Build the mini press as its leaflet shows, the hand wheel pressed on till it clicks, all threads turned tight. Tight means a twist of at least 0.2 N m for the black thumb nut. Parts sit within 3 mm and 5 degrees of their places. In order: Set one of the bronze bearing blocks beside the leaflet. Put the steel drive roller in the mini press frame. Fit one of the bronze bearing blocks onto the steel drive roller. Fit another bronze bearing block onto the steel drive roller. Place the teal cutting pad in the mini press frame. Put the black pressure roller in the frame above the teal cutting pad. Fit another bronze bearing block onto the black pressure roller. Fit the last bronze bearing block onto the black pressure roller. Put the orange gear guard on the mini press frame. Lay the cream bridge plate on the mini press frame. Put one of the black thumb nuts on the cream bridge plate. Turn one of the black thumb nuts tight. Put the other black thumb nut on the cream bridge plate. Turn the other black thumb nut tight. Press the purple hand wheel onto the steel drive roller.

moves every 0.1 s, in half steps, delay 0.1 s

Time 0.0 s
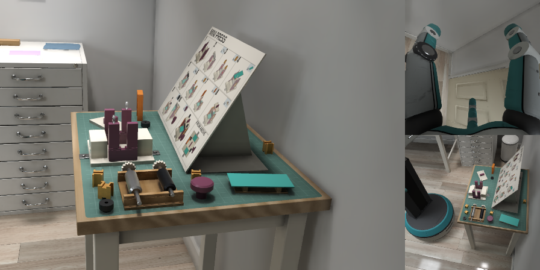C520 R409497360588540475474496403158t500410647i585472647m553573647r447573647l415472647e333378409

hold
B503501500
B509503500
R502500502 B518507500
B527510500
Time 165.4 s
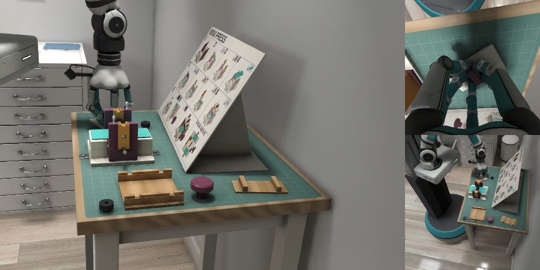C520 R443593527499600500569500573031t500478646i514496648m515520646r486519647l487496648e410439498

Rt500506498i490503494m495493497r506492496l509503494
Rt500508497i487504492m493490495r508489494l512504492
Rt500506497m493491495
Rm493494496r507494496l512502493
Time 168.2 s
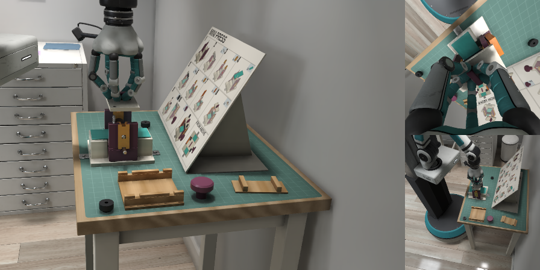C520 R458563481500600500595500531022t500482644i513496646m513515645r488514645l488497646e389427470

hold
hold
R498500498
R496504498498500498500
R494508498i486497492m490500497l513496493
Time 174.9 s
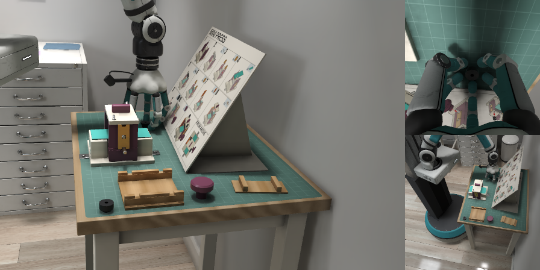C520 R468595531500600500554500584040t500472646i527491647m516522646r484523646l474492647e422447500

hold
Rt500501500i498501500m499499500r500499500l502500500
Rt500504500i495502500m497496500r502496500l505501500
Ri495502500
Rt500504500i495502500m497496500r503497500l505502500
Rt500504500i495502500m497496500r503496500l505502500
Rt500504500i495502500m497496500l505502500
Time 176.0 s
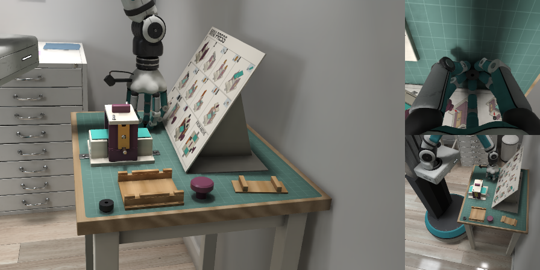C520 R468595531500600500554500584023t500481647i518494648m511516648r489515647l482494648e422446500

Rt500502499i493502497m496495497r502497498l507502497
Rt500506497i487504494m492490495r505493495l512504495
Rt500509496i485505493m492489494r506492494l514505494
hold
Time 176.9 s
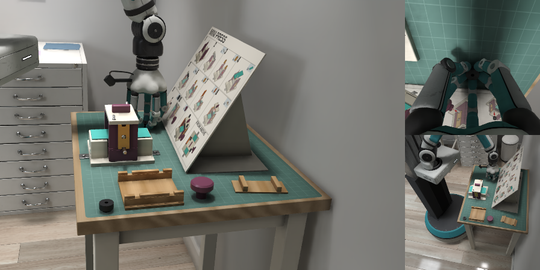C520 R468595531500600500554500584020t500482646i517495648m511515647r490514646l483494647e422447500

R498494498t500509495r507490494
R498478498i484505492
R498456498500498500500i484505491m492487492r507490493l515506492
R496434494500488500500
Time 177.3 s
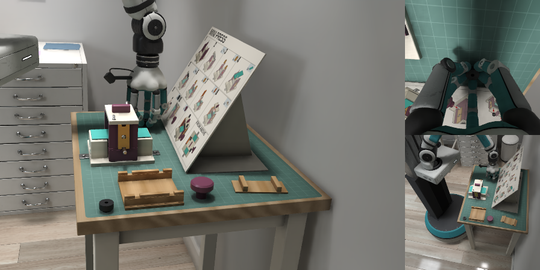C520 R468591531500600500553500585020t500482646i517495648m511515647r490514646l483494647e419444498

R496420488500474500500i483505491r507489493
R495420476500460500500t500510495i482505490m491486491r508488492l516506491
R491430466500452500500l517506490
R491444460500452500500
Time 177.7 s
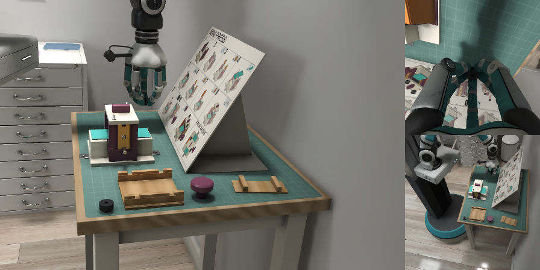C520 R467574526500600501529499596020t500482646i517495648m511515647r490514646l483495647e409435490

R491454458500452500500
R489464458500452500500
R488470456498452500500
R490476456498452500500
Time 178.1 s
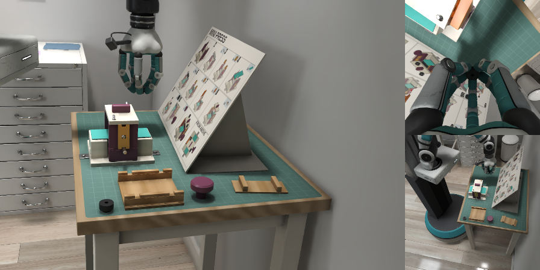C520 R465566517500600501493499600020t500482646i517495648m511515647r490514646l483495647e402431483

R490480454500452500500
R490484454500454500500
R490486456498454500500
R491488458498452500500
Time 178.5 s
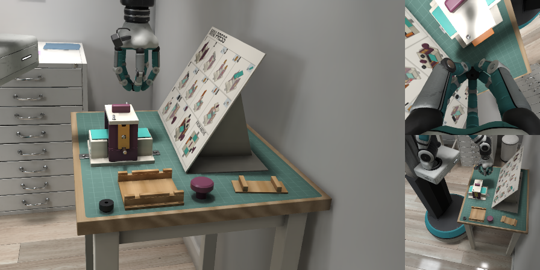C520 R463563507500600500458500591020t500482646i517495648m511515647r490514646l483495647e396429478

R489490458500452500500
R491492458500454500500
R491496460500454500500
R491498466500452500500
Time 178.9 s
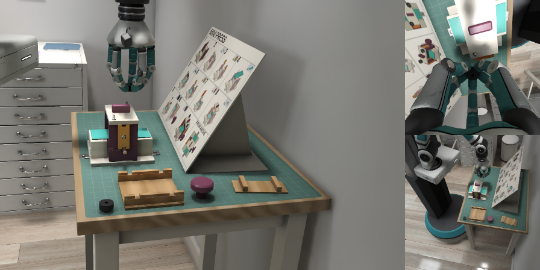C520 R462561499500600501429499571020t500482646i517495648m511515647r490514646l483495647e393428474

R491502470498454500500
R495510480498468500500
R498516492500482500500
R498512496
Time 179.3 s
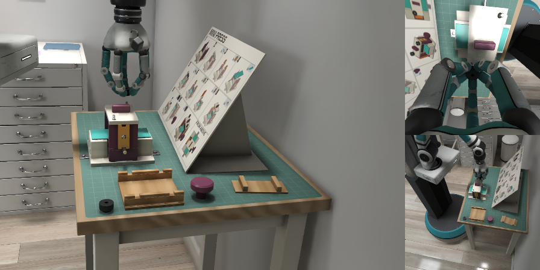C520 R461564495500600500414500551020t500482646i517495648m511515647r490514646l483495647e393428474

R498504498
hold
Rm491485491
Rl516507491
R500504498
R500508500
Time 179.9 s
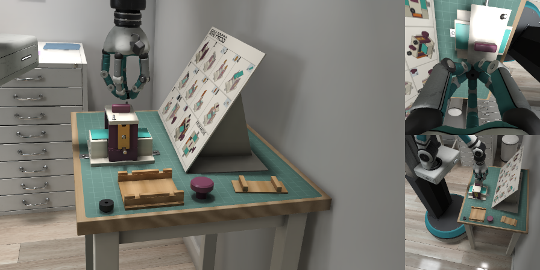C520 R461564495500600500414500550020t500482646i517495648m511515647r490514646l483495647e394428474

R500508500500490498500
R498506498500476498500
R498506498500466500500
R498506498500464500500
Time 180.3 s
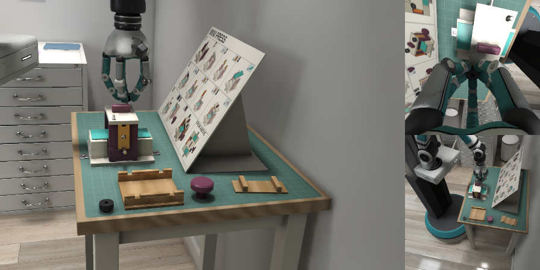C520 R461566495500600500408500540020t500482646i517495648m511515647r490514646l483495647e396428475

R498504498500464500500
R498504498500464500500
R498504498500464500500
R498504498500462500500
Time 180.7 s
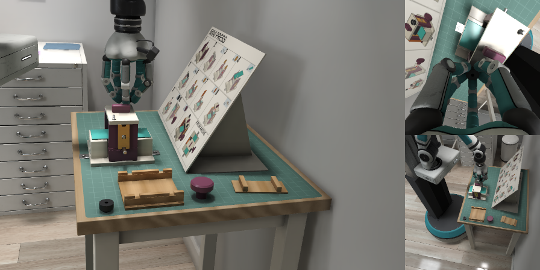C520 R461568495500600500401500513020t500482646i517495648m511515647r490514646l483495647e397429475

R498502498502470500500
hold
R498502498500498500500
Rt501510494i481503489m492485491
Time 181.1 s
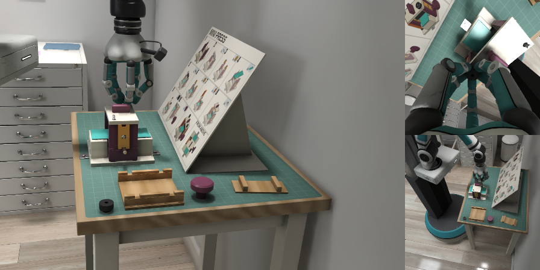C520 R461568495500600500400500496019t500482646i517496647m510515647r489513646l483493647e397429475

hold
R498502500500524500500t501513492i477504486m490481488r512486489l520511487
R498502500500566500500t501514492i476504485m489480487r513485488l521511486
R498502498500596500500
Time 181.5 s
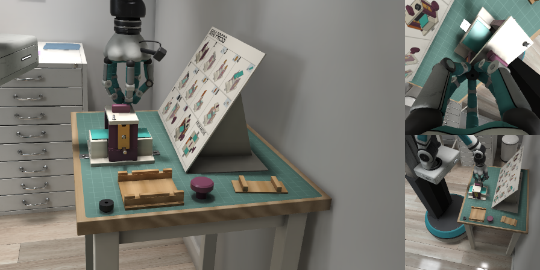C520 R461568495500600500400500510019t500482646i516495647m511514647r490514646l483495647e397429475

R498500498502606500500t501514492i476506485m487482487r510483488l521508486
R498500498502608500500
R498500498500608500500
R498500498500606500500
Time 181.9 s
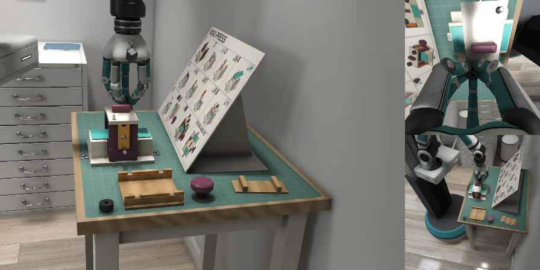C520 R461568495500600500436500577019t500482646i516494647m512514647r491514646l483495647e397429475

R498500498500606500500
R498500498500606500500t501514492i477508485r510483489l521507487
R498500498500606500500
R498500498502606500500
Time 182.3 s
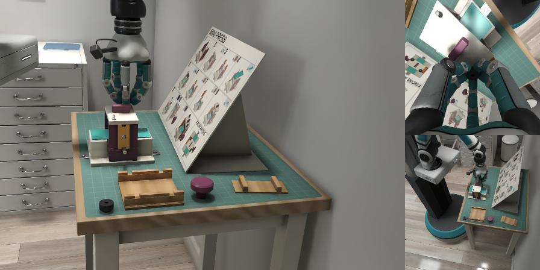C520 R461568495500600500510500599019t500482646i516494647m511514647r491514646l484495647e397429475

R498500500502606500500
R498500500500606500500
R498500500500606500500
R498500500500604500500
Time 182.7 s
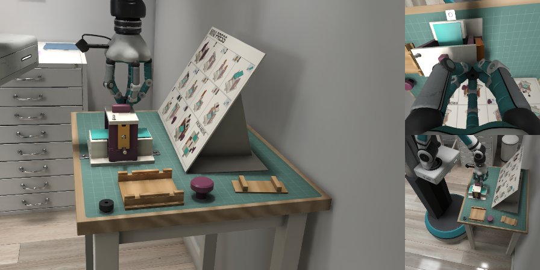C520 R461568495500600500578500562019t500482646i516495647m511514647r490514646l484495647e397429475

R498500500500604500500
R498500500500606500500
R498500500500606500500t501514492m486482487r510483488
R498500500500606500500
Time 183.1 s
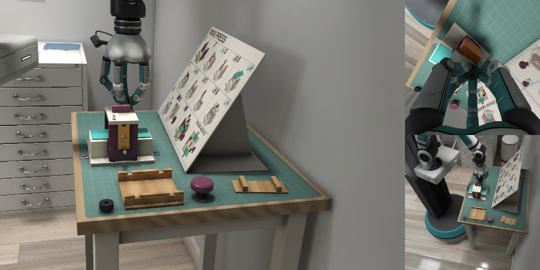C520 R461568495500600500599500488019t500482646i516495647m511514647r490514646l483495647e397429475

R498500500500606500500
R498500498500606498500
R498500498502606498500
R498500500502606500500
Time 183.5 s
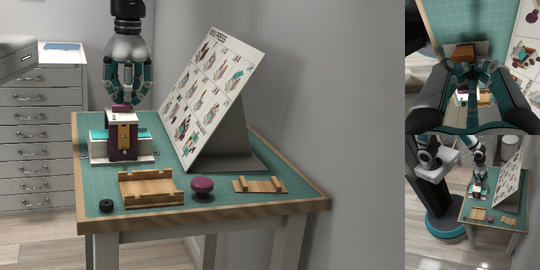C520 R461568495501600500561499421019t500482646i516495647m511515647r490514646l484495647e397429475

R498500500500606500500
R498500500500604500500
R498500500500604500500
R498500498502606500500
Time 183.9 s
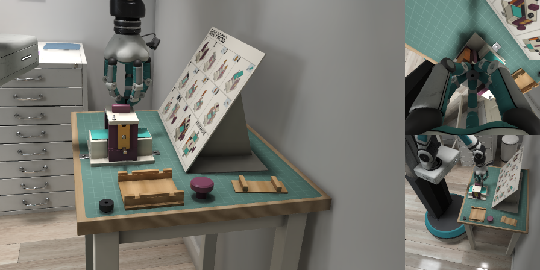C520 R461568495500600500487500401019t500483646i516495647m511515647r490514646l484495647e397429475

R498500498502606500500
R498500498500606500500
R498500500500596500500
R498500500500558500500
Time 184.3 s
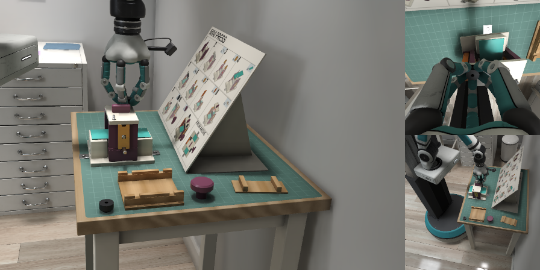C520 R461568495500600500420500440019t500482646i517495647m511515647r490514646l484495647e397429475

hold
hold
Rt501513493i477506486m488482488r510484489l520508488
R500498498500496500500t500506497i489503494m494491495r505492495l510504495
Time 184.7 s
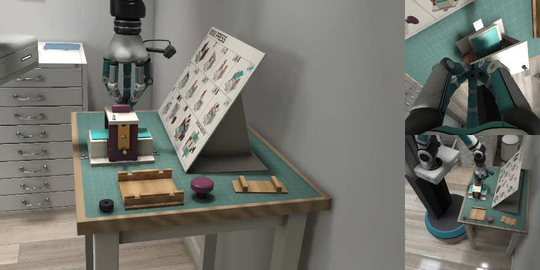C520 R461568495500600500411500454019t500482646i517495647m511515647r490514646l484495647e397429475

R500496498502494500500t500499500i499500500m499500500r500499500l501500500
R500496498502490500500i501500500m500501500r500501500l499500500
R498496498500478500500
R498498498500444498500t500500499i500500499m501500499r500500499l500500499
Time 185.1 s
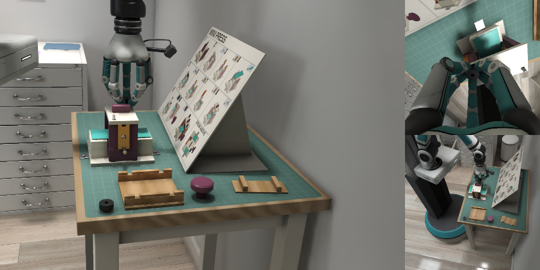C520 R461568495500600500416500446023t500481646i519495648m511517648r489516647l482494648e397429475

R498498498500412498500t500499499i501499499m501500499r500501499l499500499
R500498498500398500500t500496500i503498499m503502499r498503499l497500499
R500498498500396500500l497500499
R498498498500396500500t500498500m501502500r498503500
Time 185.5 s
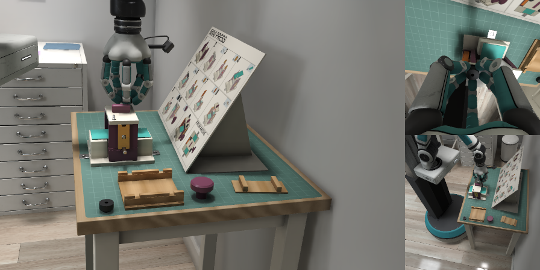C520 R461568495500600500472500404028t500478646i521494647m513518646r487518646l480494647e397429475

R498498498500394500500t500501500m501502500r499501500
R498498498500394500500t500500501i502499500m500501500r500500501l498499500
R498500498500394500500i501499500r500500501
R498500498500394500500l499500500
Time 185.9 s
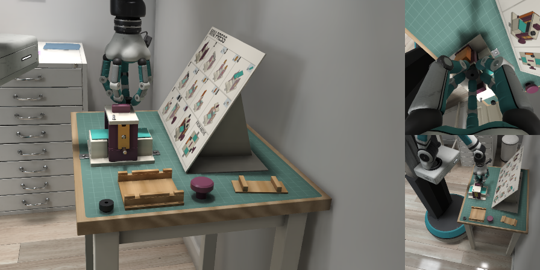C520 R461568495500600500549500413030t500477647i523493647m514519646r487519646l478493646e397429475

R498498498500396500500
R498498498500396500500
R498498498500394500500
R500498498500394500500
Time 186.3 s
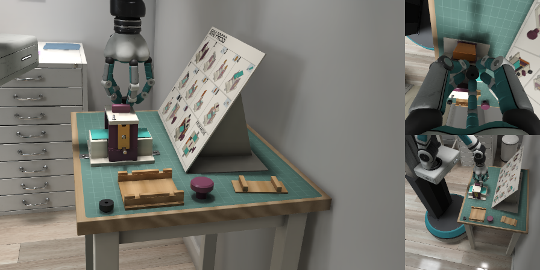C520 R461568495500600500596500474031t500477647i523493647m514519646r486519647l477493646e397429475

R500498498500396500500
R498500498500396500500
R498500498500394500500t500499500
R498498498500394500500
